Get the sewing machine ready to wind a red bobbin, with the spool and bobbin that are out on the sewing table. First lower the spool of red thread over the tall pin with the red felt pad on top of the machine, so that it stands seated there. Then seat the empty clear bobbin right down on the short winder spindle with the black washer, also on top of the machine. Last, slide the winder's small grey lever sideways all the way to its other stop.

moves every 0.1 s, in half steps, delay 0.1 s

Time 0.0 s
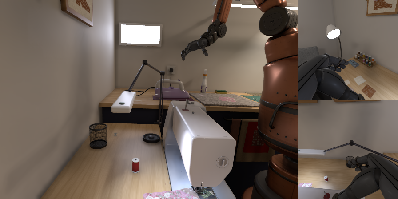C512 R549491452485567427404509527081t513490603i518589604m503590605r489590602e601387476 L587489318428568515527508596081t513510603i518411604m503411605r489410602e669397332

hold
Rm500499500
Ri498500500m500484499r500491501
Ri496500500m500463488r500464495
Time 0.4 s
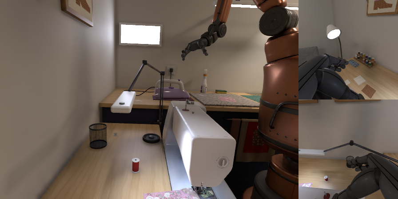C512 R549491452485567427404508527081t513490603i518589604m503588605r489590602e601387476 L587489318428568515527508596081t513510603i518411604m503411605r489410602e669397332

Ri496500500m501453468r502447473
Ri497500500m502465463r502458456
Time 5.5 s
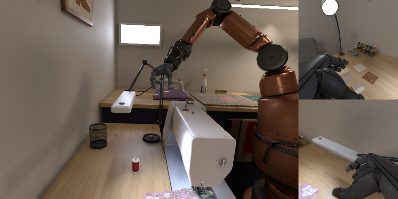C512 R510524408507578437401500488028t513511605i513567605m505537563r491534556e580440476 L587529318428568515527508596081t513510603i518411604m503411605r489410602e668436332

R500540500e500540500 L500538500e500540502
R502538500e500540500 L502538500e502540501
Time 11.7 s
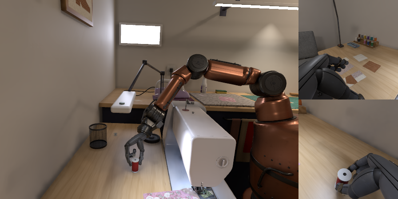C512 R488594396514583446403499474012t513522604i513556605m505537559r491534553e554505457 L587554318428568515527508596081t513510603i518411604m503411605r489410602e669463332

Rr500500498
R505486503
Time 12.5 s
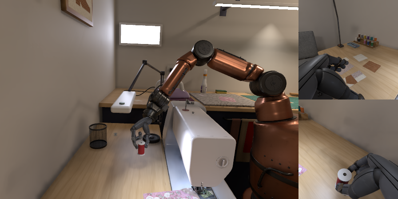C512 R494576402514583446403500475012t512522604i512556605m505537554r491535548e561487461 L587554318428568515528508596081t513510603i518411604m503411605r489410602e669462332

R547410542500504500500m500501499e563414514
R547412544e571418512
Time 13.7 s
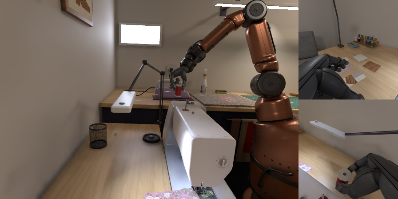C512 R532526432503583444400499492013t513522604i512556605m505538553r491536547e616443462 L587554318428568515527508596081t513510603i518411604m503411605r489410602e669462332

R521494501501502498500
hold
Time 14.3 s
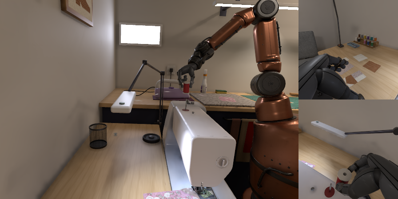C512 R538524432503583445400500495013t513522604i512556605m505538553r491536547e623442460 L587554318428568515527508596081t513510603i518411604m503411605r489410602e669462332

R499512469
R500516473500500502500
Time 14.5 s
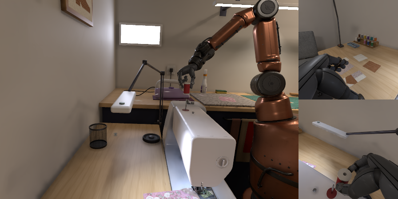C512 R538524430502583444400500495013t513522604i512556605m505538553r491536547e623442460 L587554318428568515527508596081t513510603i518411604m503411605r489410602e669462332

R500518484
R500518492
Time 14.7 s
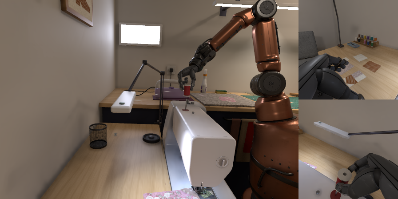C512 R538526427502583444400499495013t513522604i512556605m505538553r491536547e622442460 L587554318428568515527508596081t513510603i518411604m503411605r489410602e669462332

R500522498
R500528500
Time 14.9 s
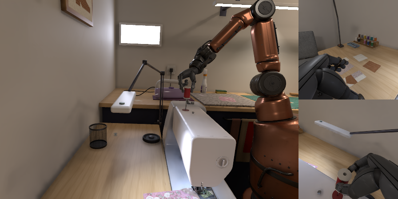C512 R538528426502583444400499495013t513522604i512556605m505538553r491536547e620442461 L587554318428568515527508596081t513510603i518411604m503411605r489410602e669462332

R500534500
R500538500
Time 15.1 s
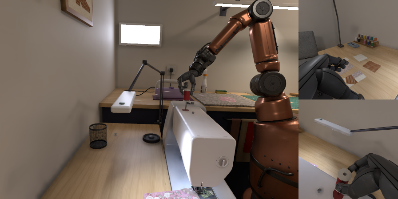C512 R538531426502583444400499495013t513522604i512556605m505538553r491536547e618443462 L587554318428568515527508596081t513510603i518411604m503411605r489410602e669462332

R500536502t501521494
R502530501
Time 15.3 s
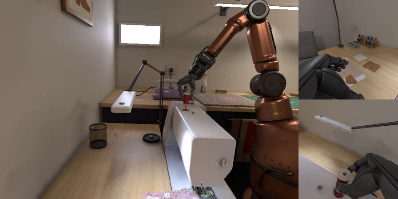C512 R538536426502583444400499495013t513522604i512556605m505538553r491536547e614444462 L587554318428568515527508596081t513510603i518411604m503411605r489410602e669462332

R502520500
R500512500
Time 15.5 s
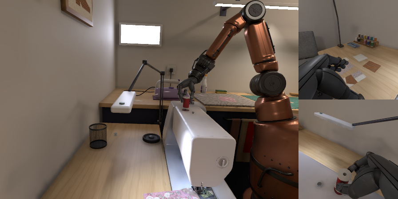C512 R538539426502583444400499495013t512522604i512556605m505538553r491536547e611445463 L587554318428568515527508596081t513510603i518411604m503411605r489410602e669462332

R500506500
hold
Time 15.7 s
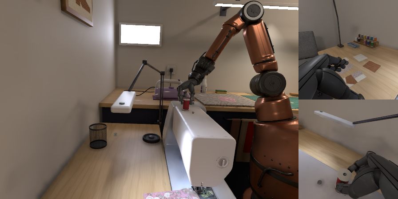C512 R538540426501583444400499495013t512522605i512556605m505538553r491536547e610445463 L587554318428568515527508596081t513510603i518411604m503411605r489410602e669462332

hold
Rt501516495i503484495
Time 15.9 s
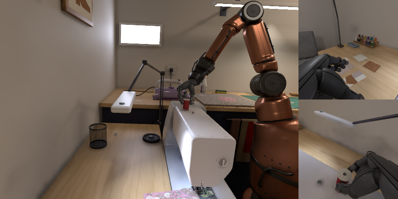C512 R538541426501583444400499496013t513521605i513556605m505538553r491536547e610445463 L587554318428568515527508596081t513510603i518411604m503411605r489410602e669462332

Rt500506499i501494499
Rt500499500i500501500
Rt500497500i500503500
Rt500495500i500505500
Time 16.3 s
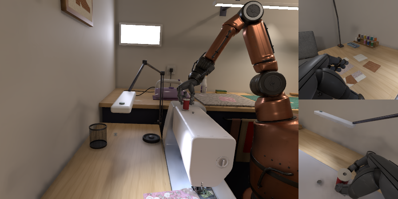C512 R538541426501583444400499496015t513520605i513558606m505538553r491536547e610445463 L587554318428568515527508596081t513510603i518411604m503411605r489410602e669463332

Rt500492500i500508500m500499504r500499504
Rt500495500i500506500m500500505
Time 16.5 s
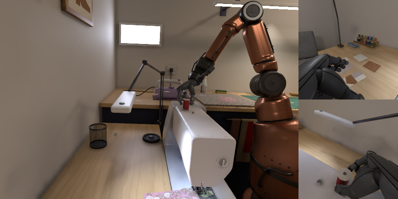C512 R538541426501583444400499496019t513517605i513561606m505538553r491536547e610445463 L587554318428568515527508596081t513510603i518411604m503411605r489410602e669463332

Ri500503500m500500505r500499505
Rm500500505r500499504
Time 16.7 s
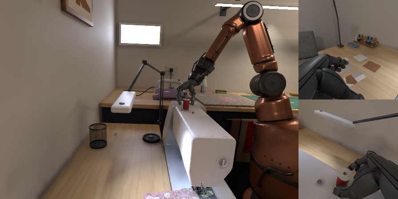C512 R538541426501583444400499496025t513513605i513565606m505537557r491535551e610445463 L587554318428568515527508596081t513510603i518411604m503411605r489410602e669462332

Ri500499500m500500504r500499504
R500496500t500501500m500499503
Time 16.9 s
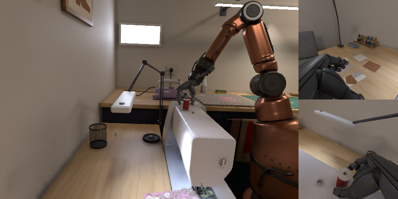C512 R538541426501583444400499495025t513513605i513565606m505537560r491534553e610445463 L587554318428568515527508596081t513510603i518411604m503411605r489410602e669462332

R499488506
R499476515m500500501
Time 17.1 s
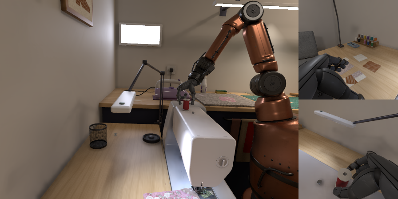C512 R538540426502583444400499495024t513514605i513565606m505537561r491534555e610445463 L587554318428568515527508596081t513510603i518411604m503411605r489410602e669462332

R492464529499506504500
R481462543499514504500
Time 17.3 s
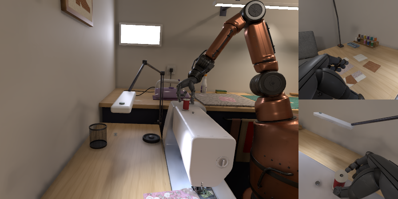C512 R537537428501583444400498496024t513514605i513564606m505536562r491534555e612445463 L587554318428568515527508596081t513510603i518411604m503411605r489410602e669462332

R464486556499520502500
R445516564500526498500
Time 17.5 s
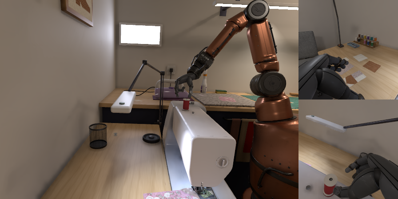C512 R535534433496583444400497502024t513514605i513564606m505537562r491534555e615444463 L587554318428568515527508596081t513510603i518411604m503411605r489410602e669462332

R435538563499528496500
R430546553497528497500
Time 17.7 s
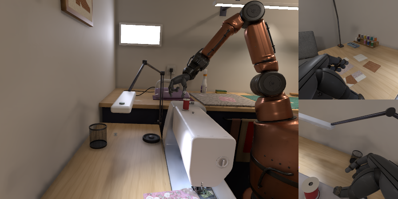C512 R528537440491583444401498512024t513514605i513564606m505537562r491534555e612445464 L587554318428568515527508596081t513510603i518411604m503411605r489410602e669462332

R429550548497526497500
R428550544499526496500
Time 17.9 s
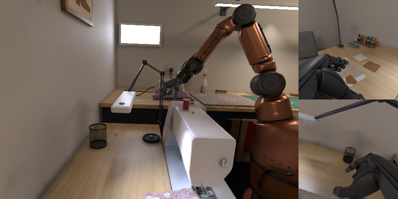C512 R520542446487582444403499522024t513514605i513564606m505537562r491534555e604448465 L587554318428568515527508596081t513510603i518411604m503411605r489410602e669462332

R425552540499526496500
R426554536499526496500
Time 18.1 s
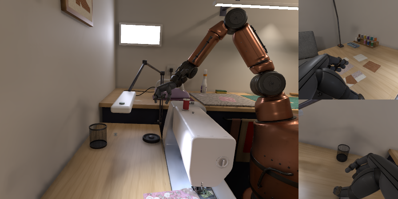C512 R512548451483582446405501532024t513514605i513564606m505537562r491534555e596452467 L587554318428568515527508596081t513510603i518411604m503411605r489410602e669462332

R428554533499526496500
R428556533500526498500
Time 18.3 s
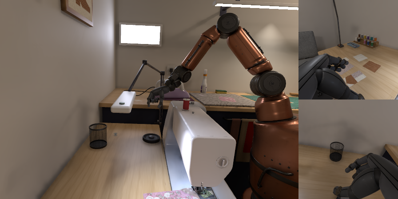C512 R504554455479582447409503541024t513514605i513564606m505537562r491534555e588457468 L587554318428568515527508596081t513510603i518411604m503411605r489410602e669462332

R428558533500526498500
R428558533500526498500
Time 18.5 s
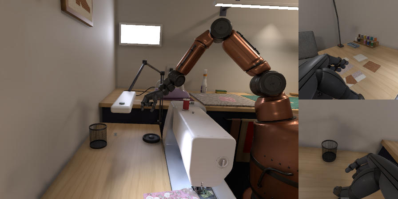C512 R496560459475582449413504549024t513514605i513564606m505537562r491534555e581462467 L587554318428568515527508596081t513510603i518411604m503411605r489410602e669462332

R430558535500524500500
R431560537500524500500
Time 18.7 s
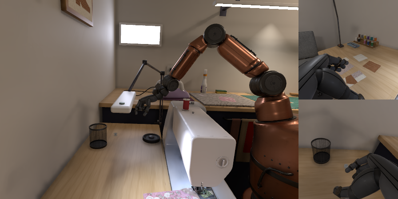C512 R488567462471582451418505557024t513514605i513564606m505537562r491534555e574469466 L587554318428568515527508596081t513510603i518411604m503411605r489410602e669462332

R433560538500526502500
R436562542503526503500
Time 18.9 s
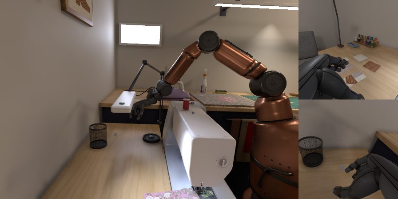C512 R480574467467582454424505564024t513514605i513564606m505537562r491534555e568476465 L587554318428568515527508596081t513510603i518411604m503411605r489410602e669462332

R440562541503524503500
R442560542503522503500
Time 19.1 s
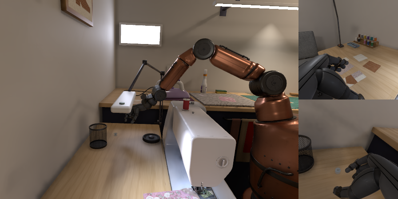C512 R472582472461582459431504573024t513514605i513564606m505537562r491534555e559489461 L587554318428568515527508596081t513510603i518411604m503411605r489410602e669462332

R452552540503518505500
R464542531503514505500
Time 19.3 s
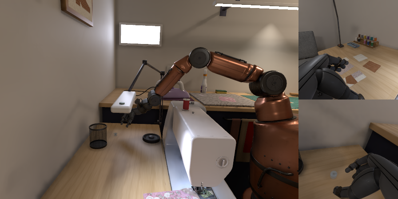C512 R467587476458582462435503576024t513514605i513564606m505537562r491534555e557494460 L587554318428568515527508596081t513510603i518411604m503411605r489410602e669462332

R481522517503508503500
hold
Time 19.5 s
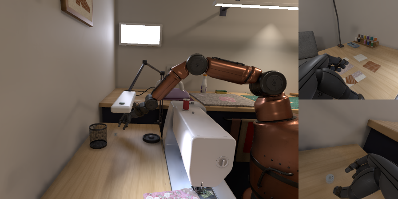C512 R464591479455582464439501579024t513514605i513564606m505537562r491534555e555502458 L587554318428568515527508596081t513510603i518411604m503411605r489410602e669462332

R500498502
hold
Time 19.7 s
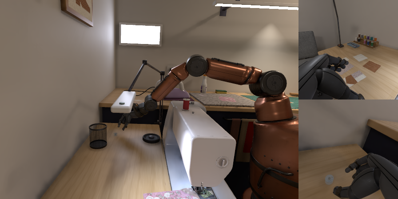C512 R464591479455582465439500579024t513514605i513564606m505537562r491534555e554503458 L587554318428568515527508596081t513510603i518411604m503411605r489410602e669462332

R498500500t500502500i500498500
R492508494500502500500t500501500i500499500
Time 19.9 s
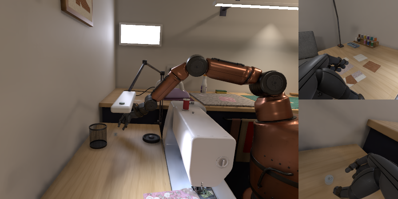C512 R463591479455582465439500579024t513514605i513564606m505537562r491534555e554503458 L587554318428568515527508596081t513510603i518411604m503411605r489410602e669462332

R485516487
R475522483
